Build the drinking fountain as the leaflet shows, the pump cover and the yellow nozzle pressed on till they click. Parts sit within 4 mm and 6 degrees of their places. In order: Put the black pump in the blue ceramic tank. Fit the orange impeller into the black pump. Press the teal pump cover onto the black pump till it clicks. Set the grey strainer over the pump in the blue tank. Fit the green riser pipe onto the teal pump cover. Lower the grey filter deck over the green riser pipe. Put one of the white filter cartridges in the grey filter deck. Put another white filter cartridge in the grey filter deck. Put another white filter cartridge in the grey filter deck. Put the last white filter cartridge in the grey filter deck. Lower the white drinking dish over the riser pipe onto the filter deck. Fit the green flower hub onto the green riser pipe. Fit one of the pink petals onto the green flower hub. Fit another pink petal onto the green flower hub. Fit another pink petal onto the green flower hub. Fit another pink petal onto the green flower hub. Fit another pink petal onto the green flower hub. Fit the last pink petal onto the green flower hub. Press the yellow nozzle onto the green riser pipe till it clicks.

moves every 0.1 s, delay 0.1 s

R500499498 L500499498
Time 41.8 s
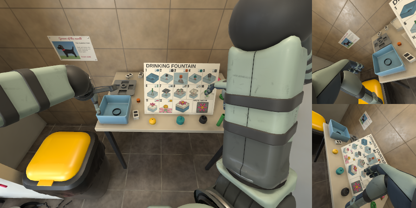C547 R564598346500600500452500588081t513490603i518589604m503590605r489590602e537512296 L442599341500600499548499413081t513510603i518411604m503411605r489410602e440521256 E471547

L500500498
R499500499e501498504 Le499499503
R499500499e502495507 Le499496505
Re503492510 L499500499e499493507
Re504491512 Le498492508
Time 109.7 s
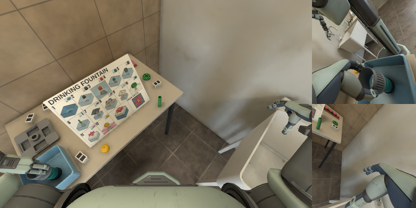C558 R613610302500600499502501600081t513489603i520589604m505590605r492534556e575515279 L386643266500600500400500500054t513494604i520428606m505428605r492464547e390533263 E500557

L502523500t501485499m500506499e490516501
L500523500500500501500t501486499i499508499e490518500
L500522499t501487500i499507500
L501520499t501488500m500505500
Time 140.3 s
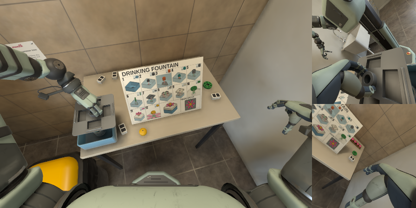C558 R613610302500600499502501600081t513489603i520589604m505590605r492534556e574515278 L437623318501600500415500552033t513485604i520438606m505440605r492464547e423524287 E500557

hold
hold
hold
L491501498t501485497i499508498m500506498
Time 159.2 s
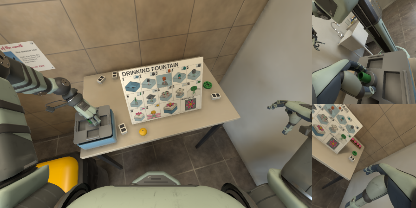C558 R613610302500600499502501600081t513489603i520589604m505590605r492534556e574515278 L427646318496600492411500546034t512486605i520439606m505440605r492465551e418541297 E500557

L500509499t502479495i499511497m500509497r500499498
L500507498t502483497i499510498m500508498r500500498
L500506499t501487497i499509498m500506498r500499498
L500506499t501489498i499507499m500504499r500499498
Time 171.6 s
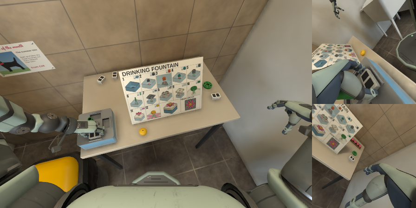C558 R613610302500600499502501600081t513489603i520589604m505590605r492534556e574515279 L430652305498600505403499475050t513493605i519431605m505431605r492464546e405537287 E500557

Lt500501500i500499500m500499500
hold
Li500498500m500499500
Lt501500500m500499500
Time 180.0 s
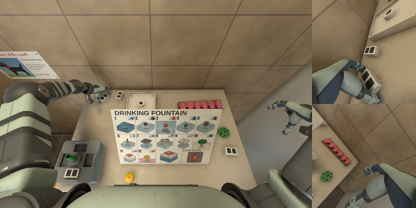C558 R613610302500600499502501600081t513489603i520589604m505590605r492534556e574515278 L422669371499600499437499423071t513503605i520419606m505419605r492466555e414575303 E500557

Lt500490500i500510500m500505500
Lt500497500i500504500m500505500
Lt500497500i500504500m500504500
Li500501500m500502500
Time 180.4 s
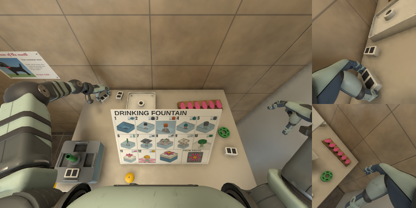C558 R613610302500600499502501600081t513489603i520589604m505590605r492534556e574515278 L422669371499600499437499423054t513494605i520429606m505427605r492466555e414575303 E500557

Lt500491500i500504500m500504500r500500498
Lt501484499i499507500m500506499
Lt501483498m500507498r500500497
L500494498t501483498i499509499m500509498
L500484496501501500500i499510499r500500498
L500477487501504499500r500500498
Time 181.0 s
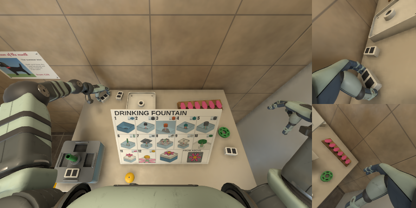C558 R613610302500600499502501600081t513489603i520589604m505590605r492534556e574515278 L422668371499600499437498423050t513492605i520429606m505429605r492466553e414574303 E500557

L499476473500508499500r500500498
L497478461500512500500
L497481454500514500500i500509499r500500498
L497483451500515500500
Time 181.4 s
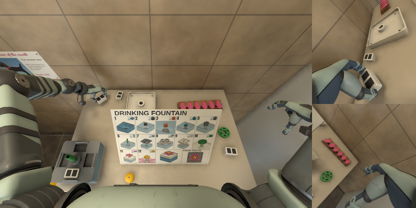C558 R613610302500600499502501600081t513489603i520589604m505590605r492534556e574515278 L421659361500600500428500431050t513492605i520430606m505430605r492466551e410560299 E500557

L497483451500516500500
L497483451499516500500r500499498
L497483451499515500500e495476486
L497483451499515500500e496478486
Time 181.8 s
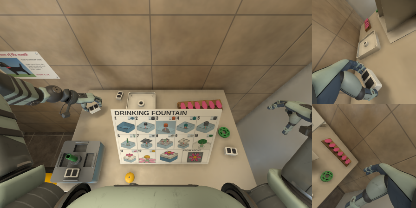C558 R613610302500600499502501600081t513489603i520589604m505590605r492534556e574515278 L420651340500600500414500449050t513493605i520430605m505430605r492466549e407547294 E500557

L497484451499516500500
L497484452500516500500t501483498r500499499
L496483452500515500500
L497484452499515501500
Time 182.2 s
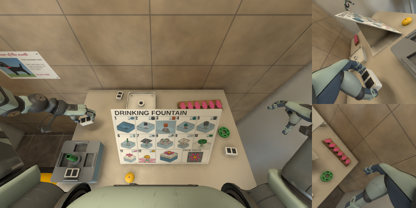C558 R613610302500600499502501600081t513489603i520589604m505590605r492534556e574515278 L418644318500600501404500470050t513493605i520430605m505430605r492465547e407536288 E500557

L497486451499515501500
L497493453499515500500
L497504459499513500500
L498513471499509500500
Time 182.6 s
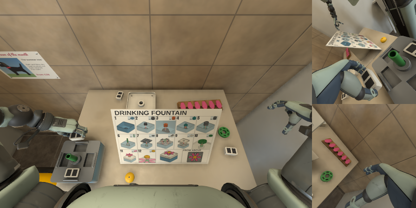C558 R613610302500600499502501600081t513489603i520589604m505590605r492534556e574515278 L416639298500600501400500493050t513492605i520430605m505430605r492464547e410529285 E500557

L499518486500505500500
L499516496
hold
hold
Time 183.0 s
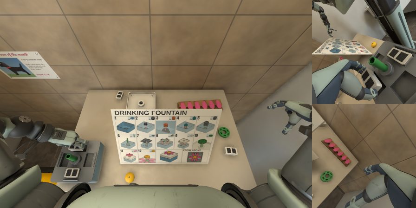C558 R613610302500600499502501600081t513489603i520589604m505590605r492534556e574515278 L416645290500600501400500502050t513492605i520430605m505430605r492464547e409534288 E500557

hold
hold
hold
L501504500501500501500
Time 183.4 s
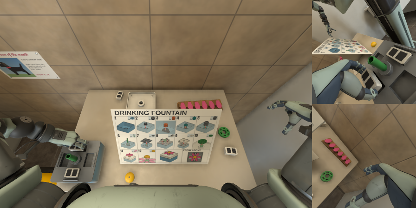C558 R613610302500600499502501600081t513489603i520589604m505590605r492534556e574515278 L416645290500600500400500502050t513492605i520430605m505430605r492464547e409534288 E500557

L501508500503499502500
L501508499503499501500
L501506499502500500500
L501505499
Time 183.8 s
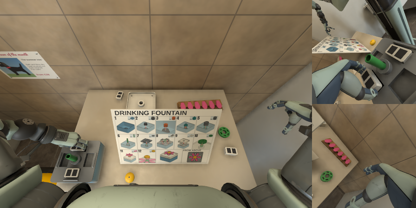C558 R613610302500600499502501600081t513489603i520589604m505590605r492534556e574515278 L416648290498600503400498501050t513492605i520430605m505430605r492464547e408536288 E500557

L500505499
L500507499
L500507499
L500504499
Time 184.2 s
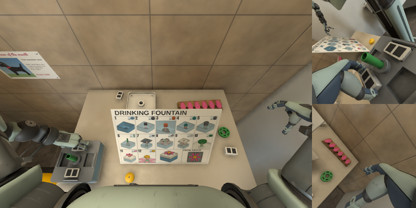C558 R613610302500600499502501600081t513489603i520589604m505590605r492534556e574515278 L416651290498600504400498501050t513492605i520430605m505430605r492464547e407539289 E500557

hold
hold
Lt500491500i499504500m500504500
R500499499 Lt500499500i500499500m500500501
L500500499t500501500m500499500
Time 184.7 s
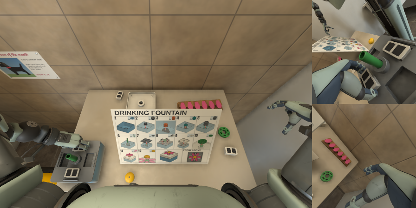C558 R613610302500600499502501600081t513489603i520589604m505590605r492534556e574515278 L416652290499600504400499501050t513493605i520430605m505430605r492464547e406539290 E500557

Li500499500
Lt500501500i500499500m500499499
Li500498500m500499500
Lt500505500i500494500m500495500
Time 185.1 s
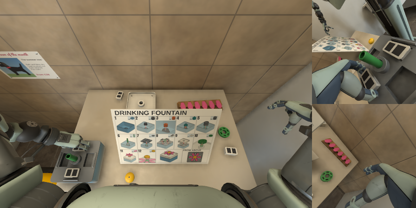C558 R613610302500600499502501600081t513489603i520589604m505590605r492534556e574515278 L416652290499600504400499501054t513495605i520429605m505428605r492464547e407539290 E500557

Lt500508500i500489500m500492500r500501504
Li500486500m500491500r500502506
Li500489499r500502507
Li500497499
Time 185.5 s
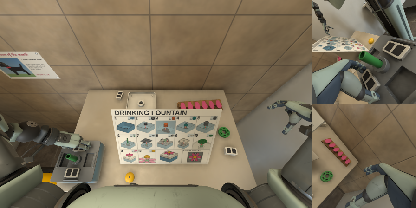C558 R613610302500600499502501600081t513489603i520589604m505590605r492534556e574515278 L416652290498600504400498501069t513502605i520419605m506421605r492466550e407539290 E500557

Li500503500r500500503
hold
R500499499 Li500503501
L500499499m500498500
hold
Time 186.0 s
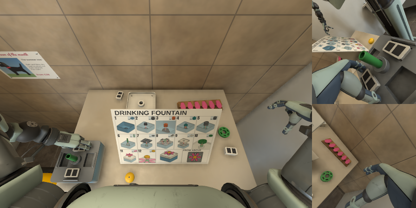C558 R613609302500600499502501600081t513489603i520589604m505590605r492534556e574515278 L416652290498600504400498501072t512503605i520418605m506419605r492466555e407539290 E500557

R501495499 L500493499m500499500
R501488500 L500482500499500500500m500501500
R501481500 L502472505498498499500
R501475499 L505466513497493498500
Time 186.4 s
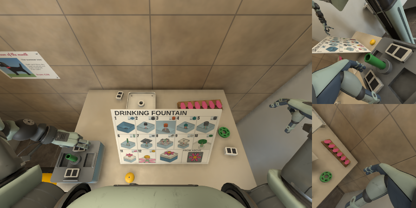C558 R613606302500600499502501600081t513489603i520589604m505590605r492534556e573514277 L416647291499600503400499500072t512503605i520419606m506418605r492466555e408536288 E500557

R501476499 L508472523498488499500
R501480499 L511488532499484499500
R500487500 L512501537500482499500
R500494500 L512508539500482500500
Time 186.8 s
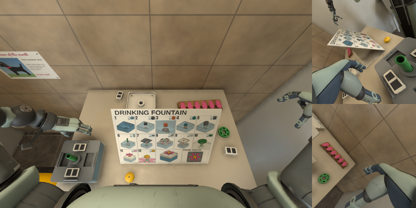C558 R613597303500600500502500600081t513489603i520589604m505590605r492534556e568510274 L420638303500600500402500481072t512503605i520419606m506418605r492466555e411528285 E500557

L513510539500481500500
L513510538501481500500
L513510537501481500500
L513510537501481499500
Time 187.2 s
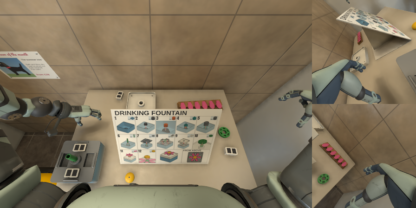C558 R614596302500600499502501600081t513489603i520589604m505590605r492534556e567509273 L426643320500600500411500454072t512503605i520419606m506418605r492466555e411532288 E500557

L513510538501482499500
L513510538500482500500
L513510538500481500500
L513510538501481500500
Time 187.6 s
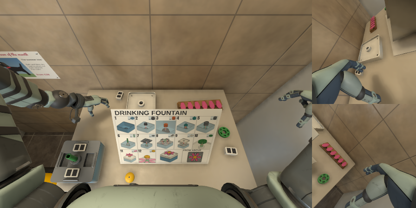C558 R614596302500600499502501600081t513489603i520589604m505590605r492534556e567509273 L432648337500600499428500431072t512503605i520419606m506418605r492466555e414537293 E500557

L513510537501481500500
L513510537500482500500
L513509537500482500500
L513509538501481500500
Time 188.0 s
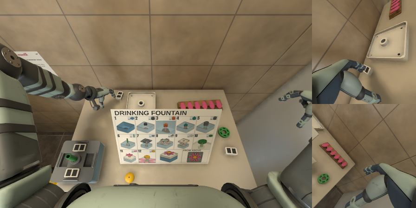C558 R613596302500600499502501600081t513489603i520589604m505590605r492534556e567509273 L438653354500600499450499413072t512503605i520419606m506418605r492466555e421543300 E500557

L512509537501482500500
L511509534501483500500
L510507528501486500500
L508505520500489500500
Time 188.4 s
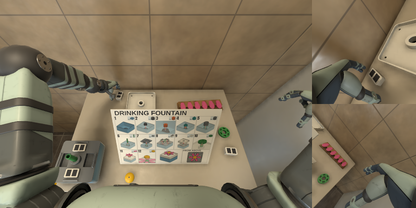C558 R613596302500600499502501600081t513489603i520589604m505590605r492534556e567509272 L443657370500600500475500403072t512503605i520419606m506418605r492466555e430550305 E500557

L504503512500493500500
L501501504
hold
hold
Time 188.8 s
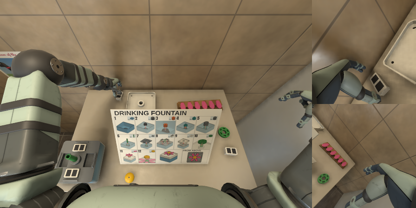C558 R613596302500600499502501600081t513489603i520589604m505590605r492534556e567509272 L445658375500600500483500401072t512503605i520419606m506418605r492466555e434554307 E500557

hold
hold
R499499498
hold
R499499498501500500500
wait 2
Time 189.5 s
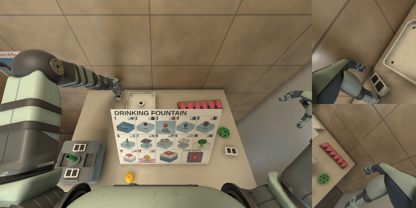C558 R613596302500600500502500600081t513489603i520589604m505590605r492534556e567509272 L445658375500600500483500401072t512503605i520419606m506418605r492466555e434554307 E500557

L499511499
L499522499499501499500
L500525499
L499521499499501500500
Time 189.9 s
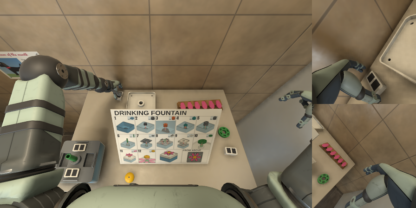C558 R613596302500600500502500600081t513489603i520589604m505590605r492534556e567509272 L445665375501600499482499402072t512503605i520419606m506418605r492466555e434559308 E500557

L500512499
hold
hold
hold
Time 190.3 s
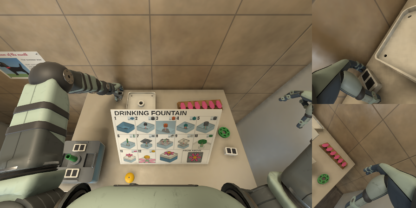C558 R613596302500600500502500600081t513489603i520589604m505590605r492534556e567509272 L445669375501600498481498402072t512503605i520419606m506418605r492466555e434564309 E500557

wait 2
Lt500497500i500502500m500504500
Lt500493500i500506500m500507500
Lt500490500i500509500m500510500
Lt500490500i500510500m500505500
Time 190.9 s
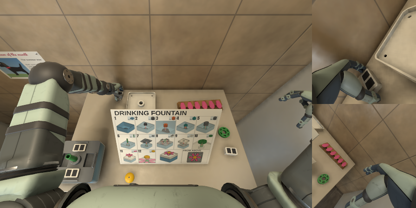C558 R613596302500600500502500600081t513489603i520589604m505590605r492534556e567509272 L445669375501600498481498402067t513500605i520421606m506422605r492466555e434564309 E500557

Lt500496500i500503500m500505500
Lt500496500i500503500m500504500
Lt500495500i500501500m500503500
Lt500488499i499505499m500505499r500500498
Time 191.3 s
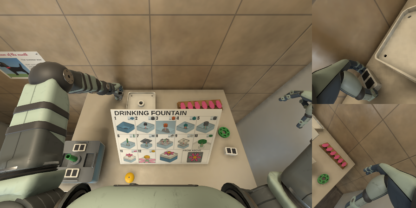C558 R613596302500600500502500600081t513489603i520589604m505590605r492534556e567509272 L445669375501600498481498402053t513494605i520428606m506428605r492466555e434564309 E500557

Lt501483498i499507499m500507499
Lr500500497
L500493498t501482498i499510500m500510499
L501482498501500500500r500500498
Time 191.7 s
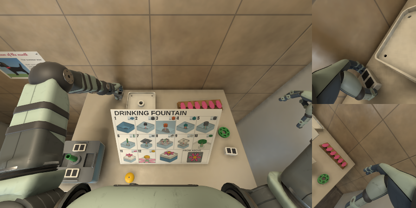C558 R613596302500600500502500600081t513489603i520589604m505590605r492534556e567509272 L445669375501600498481498402050t513491604i520429605m506429605r492466553e434564309 E500557

L504470495502501500500r500500498
L510462490501503500500i500510499r500500498
L515456485500504500500
L518453482500505500500m499510498r500500498
